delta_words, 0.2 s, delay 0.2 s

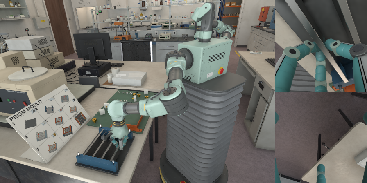R 490 319 1373, 0 100 0, -98 0 22, 142, tips 0 -82 147, 71 41 147, -71 41 147. L -128 642 647, -5 100 0, -95 -4 31, 4, tips 0 16 146, 5 -4 145, -5 -4 146. Base. Camera 692, -3 44 90, 100 6 0

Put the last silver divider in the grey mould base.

R right 0 L down 3 tipaway 0 open 5t500483491i481511486m519512485 B500500500
